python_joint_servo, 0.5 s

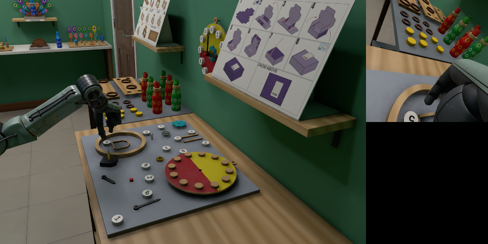R joints 35 -3 123 28 -94 -44, 462 -137 75, 0 0 -100, 96 29 0, 25, tips 19 26 149, 19 87 150, 8 52 89, -13 48 80. Torso joints 646. Base. Camera -303 -932 610, 79 45 -42, 51 -86 2
arm.servo_j([0.617, -0.061, 2.139, 0.497, -1.634, -0.764])
arm.gripper.move(0.025)
arm.move_thumb(0.019, 0.026, 0.149)
arm.move_index(0.019, 0.087, 0.150)
arm.move_middle(0.008, 0.052, 0.089)
arm.move_ring(-0.013, 0.048, 0.080)
torso.move(0.646)
base.move(0.000, 0.000, 0.000)

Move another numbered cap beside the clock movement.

arm.servo_j([0.609, -0.093, 2.099, 0.494, -1.566, -0.790])
arm.move_index(0.020, 0.087, 0.150)
arm.move_ring(-0.013, 0.049, 0.079)
